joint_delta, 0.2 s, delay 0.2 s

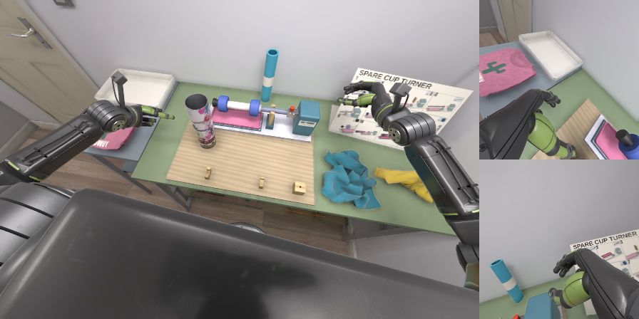R joints 33 48 -36 99 36 -30 81, 616 -209 991, 44 71 -55, 89 -41 19, 29, tips 15 25 125, 24 68 126, 6 69 125, -10 41 66, -21 39 59. L joints -17 66 4 114 41 -50 119, 461 403 898, 54 -55 -63, -39 -83 39, 87, tips 15 4 124, 23 -98 125, 6 -98 125, -10 -40 66, -22 -39 60. Torso joints 449. Base. Head 14 62. Camera 85 17 1399, 46 12 -88, 25 -97 0

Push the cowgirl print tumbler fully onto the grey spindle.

Rt500500500m500500500l500500500 L485404459638205286673499t500500500i500501500m500500500r500500500l500500500 B500500500 E500499
